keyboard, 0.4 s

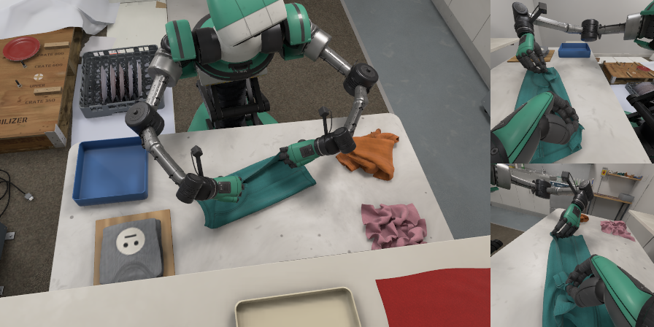R -32 1032 570, -2 90 44, 100 0 5, 0, tips 15 45 122, 21 57 126, 5 55 125, -13 50 122, -28 52 109. L 162 1047 716, -25 81 52, 90 0 44, 0, tips 17 -46 121, 22 -59 125, 4 -54 124, -13 -53 122, -28 -55 109. Base. Camera 1093, 1 85 53, 100 -2 0

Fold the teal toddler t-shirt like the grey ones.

R> d2 f7 s4 i1 L> d1 f2 s2 j1
